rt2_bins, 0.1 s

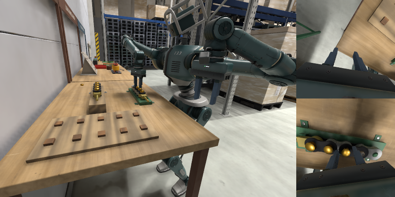R 309 -106 69, 1 0 -100, 27 -96 0, 42. L 302 449 164, 0 -1 -100, 20 -98 1, 48. Base. Camera 674 740 307, -44 -83 -33, -89 46 4

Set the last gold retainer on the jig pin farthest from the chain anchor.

0 128 128 136 128 128 128 158 128 128 128 128 128 128 143 128 128 128
